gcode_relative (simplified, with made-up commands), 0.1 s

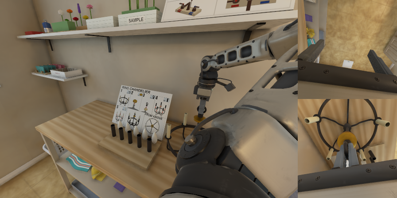R 94 -615 1116, 0 0 -100, 6 100 0, 7. L 398 67 1327, 0 0 -100, 0 100 0, 110. Base. Head -62 24. Camera 83 -81 1386, 43 -81 -41, -88 -47 0

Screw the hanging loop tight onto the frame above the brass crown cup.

T1 G91 G1 X-1.2 Y0.2 Z-0.1 A0.6 B-0.2 C0.3 S36.2
